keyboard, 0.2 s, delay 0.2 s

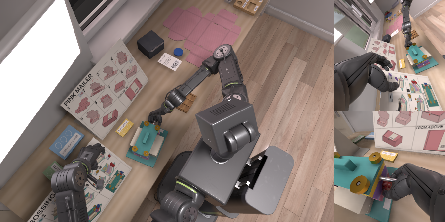R -39 1141 383, -10 65 -75, -88 30 37, 12, tips 9 23 104, 12 58 105, 6 38 53, -8 35 48, -18 34 44. L -226 854 164, 0 100 0, -17 0 -99, 40, tips 12 -13 104, 20 -66 105, 6 -66 105, -8 -34 55, -18 -33 50. Base. Camera 1178, 2 92 38, 100 -2 0

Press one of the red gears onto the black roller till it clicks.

R> x12 L> x1
